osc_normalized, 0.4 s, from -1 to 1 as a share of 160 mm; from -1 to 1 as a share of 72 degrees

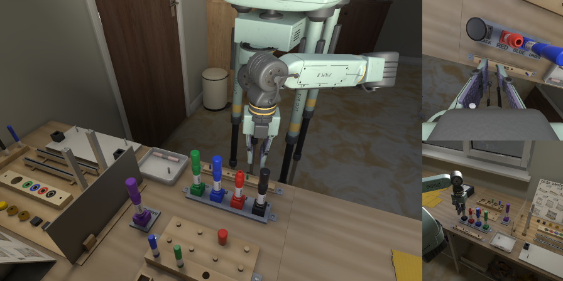R 536 161 892, 1 0 -100, 46 -89 0, 18. Base. Camera 1020 357 1355, -64 -46 -62, -57 82 -2

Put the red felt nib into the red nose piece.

[-0.209, 0.148, -0.417, 0.003, 0.002, -0.169, 0.70, 0.000, 0.000, 0.000]
